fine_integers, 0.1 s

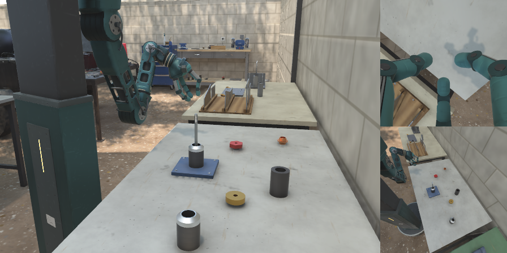R 442 -87 173, 27 -34 -90, -32 85 -42, 34, tips 0 -26 152, 22 13 152, -22 13 153. Base. Camera -618 -855 419, 77 57 -28, 59 -81 -1
44246,-8721,17281,-5631,28237,-5875,3448,0,-2552,15249,2196,1268,15236,-2229,1287,15256,0,0,0

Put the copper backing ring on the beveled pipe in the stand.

45667,-14086,16359,-5745,28528,-5681,3456,0,-2577,15257,2250,1241,15248,-2205,1304,15261,-24,0,-1
